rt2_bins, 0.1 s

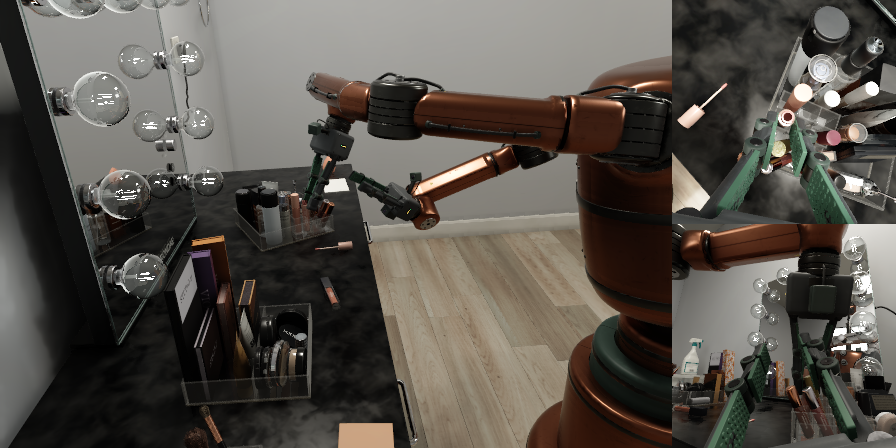R 679 244 115, 17 81 57, 90 -37 25, 40. L 751 358 88, 10 48 -87, 98 -19 0, 18. Camera -116 1161 564, 63 -65 -42, -73 -68 -5

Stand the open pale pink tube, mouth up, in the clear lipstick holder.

0 128 128 128 128 128 128 182 128 128 128 128 128 128 203
